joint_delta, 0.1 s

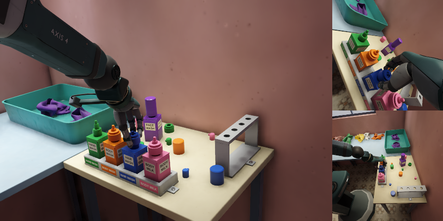R joints -18 1 122 19 -9, 509 155 921, 5 -8 -100, 91 42 1, 38, tips 15 20 125, 24 73 126, 6 73 125. Torso joints 469. Base. Camera 7 -395 1269, 71 61 -35, 63 -78 -7

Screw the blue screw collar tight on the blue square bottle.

R477477548417237501t500499500i500500500m500500500 B500500500
